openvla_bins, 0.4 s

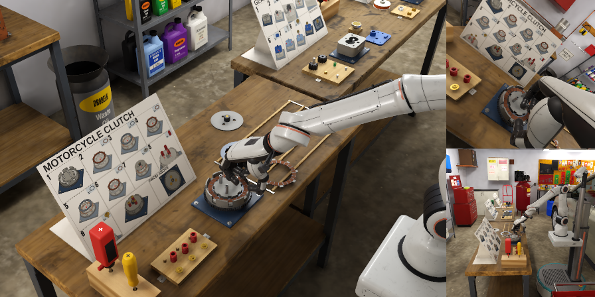R 60 112 1451, 2 77 64, -80 -37 47, 16, tips 24 41 155, 25 92 157, 9 64 113, -14 57 93, -30 55 84. Base. Camera 1108, 0 -76 -65

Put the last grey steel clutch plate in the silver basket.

129 107 110 128 128 128 28 128 128 128 128 128 128 128 126 123 128 128 128 128 128 128 128 128 128
